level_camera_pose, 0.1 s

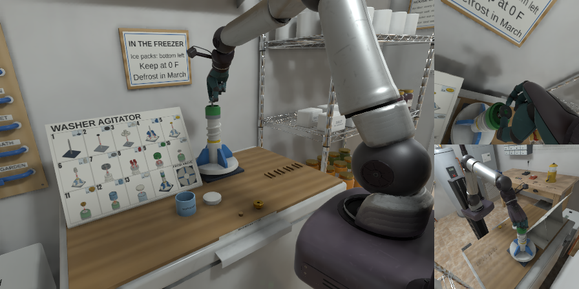R -22 145 911, -6 100 -2, -21 1 98, 17, tips 16 21 107, 18 61 109, 6 45 64, -10 42 57, -22 42 52. Base. Camera 432, -1 33 95, 100 4 0
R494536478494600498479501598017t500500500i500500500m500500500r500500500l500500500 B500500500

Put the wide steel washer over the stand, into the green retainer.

R494538477493600497479501598001t499503498i501493497r500499500l501499501
